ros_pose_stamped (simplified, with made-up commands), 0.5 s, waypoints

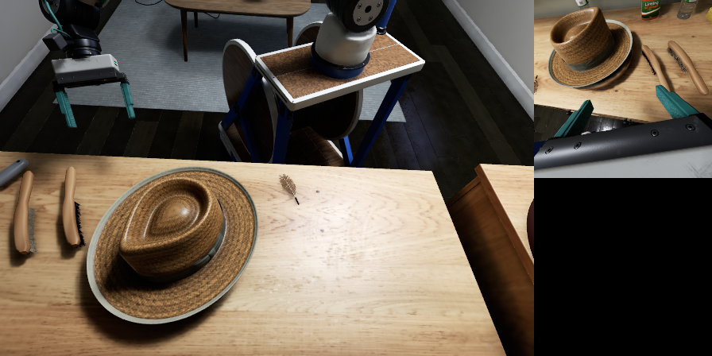R 274 -714 155, 72 -13 -68, -17 -99 0, 110. Camera 830 -622 599, -48 30 -82, 46 89 6
pose: {position: {x: 0.2742, y: -0.7143, z: 0.1551}, orientation: {x: 0.914, y: -0.079, z: 0.396, w: 0.035}}
gripper: {position: 0.1100}

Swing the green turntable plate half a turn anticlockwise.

finished: true
